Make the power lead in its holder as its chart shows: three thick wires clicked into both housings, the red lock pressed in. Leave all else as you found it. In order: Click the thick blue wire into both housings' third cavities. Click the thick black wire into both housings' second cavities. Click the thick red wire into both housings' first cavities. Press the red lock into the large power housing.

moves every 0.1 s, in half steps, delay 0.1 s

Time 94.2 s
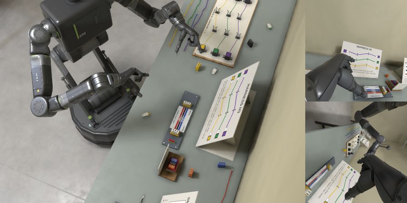C562 R474866471582553478524503597072t515488623i516605624m506544574r490540566l479539559e361867443 L529862514493554416403515518072t515512623i516395624m506456575r490460567l478461560e484902602

R493500512504496506500
hold
hold
hold
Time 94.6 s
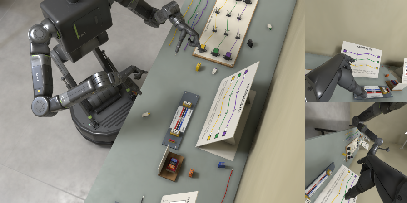C562 R473867474580557483521500598072t515488623i516605624m506544574r490540566l479539559e362866442 L529862514493554416403515518072t515512623i516395624m506456575r490460567l478461560e484902602

hold
hold
R496496499
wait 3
R490508488501508498500t500504501i500497501 L516512519504510500500t500496501i500503501
R479520475499516497500t500509501i500491501 L536526537508520501500t500491501i500509501
R471532464499524497500t500511501i500489501 L552536555510526502500t500489501i500511501
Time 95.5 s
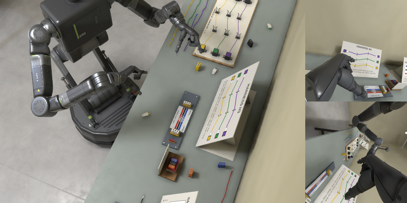C562 R472867473580557481523500597071t515489623i516605624m506544574r490540566l479539559e361866442 L530863516491555417403514520071t515511623i516395624m506456575r490460567l478461560e484901604

R467538458499530497500t500512500i500488500 L560542563511530500500t500488500i500512500
R464542453497532497500t500511496i499488491 L563544566513532500500t500489496i500512491e519468547
R464542453498532495500t500512489i500487485 L563544566513534500500t500488489i500513485e525466531
R465542451498532495500t501512483i501489484 L563544566513534500500t500488483i500511484e531464520
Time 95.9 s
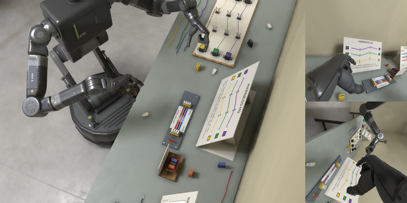C562 R466875464576555465542501591048t515504624i515588624m506544574r490540566l479539559e349870444 L541872528474561425409511541048t515496624i516412624m506456575r490460567l478461560e487895616

R467540451497532497500t500509486i501490490 L562544563513532500500t501491486i501510490
R467542451499532497500t500510492i501490497 L564546564513532499500t501490492i501510497
R466540453500530496500t501510497i501490499 L563546561513534499500t501490497i501510499
R469538457497528497500t502511499i501492500 L558542558513530500500t501489499i501507500
